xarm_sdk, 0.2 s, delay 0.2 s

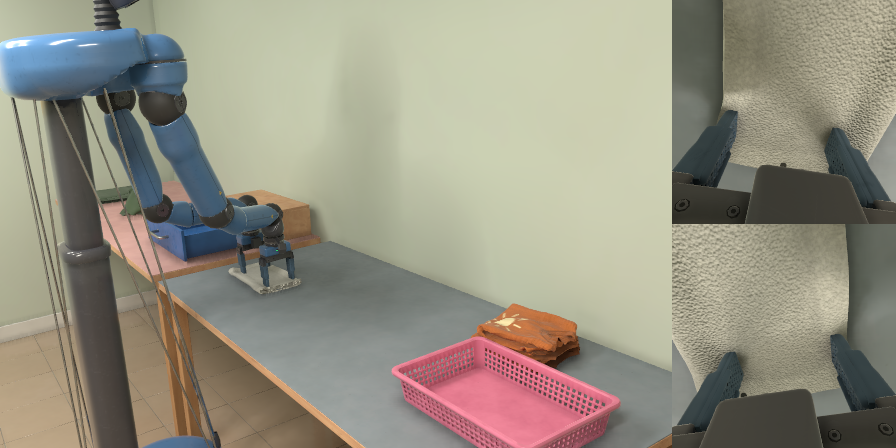R 486 58 24, 4 0 -100, 100 0 4, 85. L 486 236 24, 5 0 -100, -100 0 -5, 85. Base. Camera -452 -1856 759, 51 82 -25, 84 -54 -6
right.set_servo_cartesian([485.8, 58.1, 23.7, 177.8, -0.1, 90.2])
right.set_gripper_position(766)
left.set_servo_cartesian([485.7, 235.8, 24.1, -177.3, 0.1, -89.9])
left.set_gripper_position(764)
base.move(0.0, 0.0, 0.0)

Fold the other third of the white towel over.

right.set_servo_cartesian([494.1, 57.7, 20.1, 177.6, -0.1, 90.2])
right.set_gripper_position(848)
left.set_servo_cartesian([494.5, 236.3, 21.3, -177.2, 0.1, -89.9])
left.set_gripper_position(846)
base.move(0.0, -0.1, 0.0)
